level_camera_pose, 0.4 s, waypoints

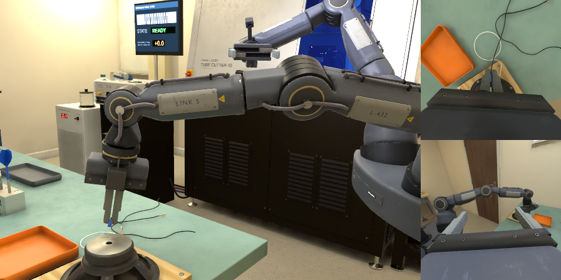R 125 -3 1090, 0 7 -100, -100 -1 0, 110. L -190 311 699, -18 98 4, 97 17 18, 3. Camera 389, 0 22 98, 100 -1 0
R531499523500507400400499500110 L452578425482598504597517518003

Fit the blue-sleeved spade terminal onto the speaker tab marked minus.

L452580421483598505597516517000
